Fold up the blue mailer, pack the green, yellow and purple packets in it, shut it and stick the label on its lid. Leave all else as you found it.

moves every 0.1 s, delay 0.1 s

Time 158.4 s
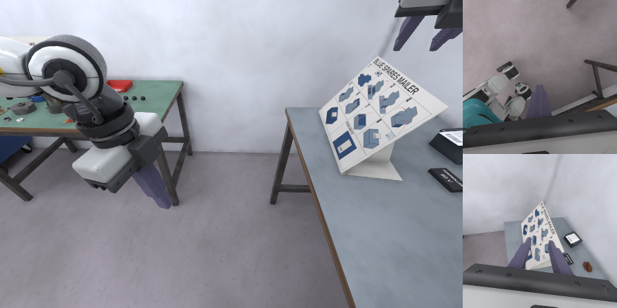C542 R594522361540564566585501448045e616495262 L467583310517599500534494594000e388505278 E500542

R516507506506517531500
R515506507506517531500
R515505507506518531500
R514505508507518531500
R513504508507518530500
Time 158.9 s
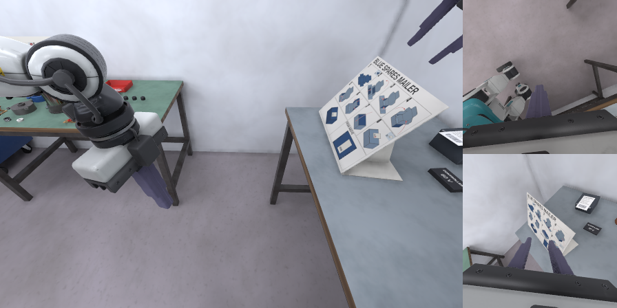C542 R602526365519574564546551427045e622503260 L467583310517599500534494594000e388505278 E500542

R513503509506518530500e508510494
R512502510505518531500e507509494
R513501510505518531500e507510495
R514501510505518531500
R514499511506518531500
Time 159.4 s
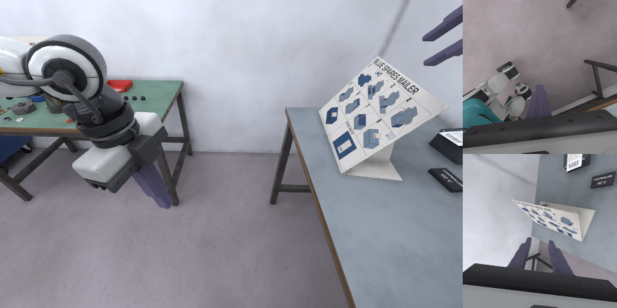C542 R610527370498572569481567429045e626509257 L467583310517599500534494594000e388505278 E500542

R515499511505518531500
R517499512505518531500
R518498513505519530500
R519498512504519530500
R520498512504518531500
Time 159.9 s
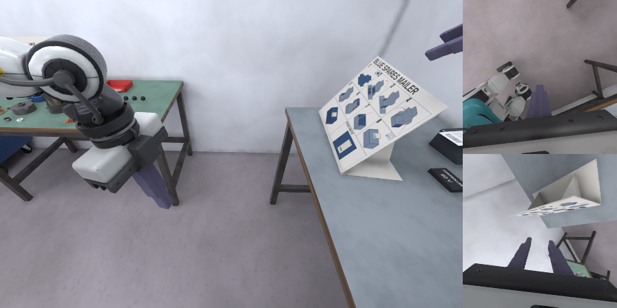C542 R619526377485560578424543452045e630516255 L467583310517599500534494594000e388505278 E500542

R522499512504518531500
R525499512505518531500
R526500512505519531500e504507495
R528501512504519531500
R528502511504518531500
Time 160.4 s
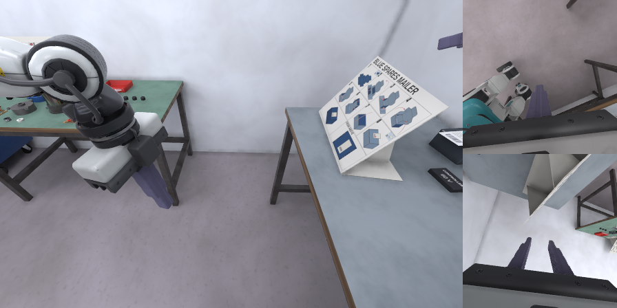C542 R633526384483543589401490486045e631521254 L467583310517599500534494594000e388505278 E500542

R530505511505518531500
R532506510505519531500
R533508509505519531500
R533511508505519531500
R534515507506519530500
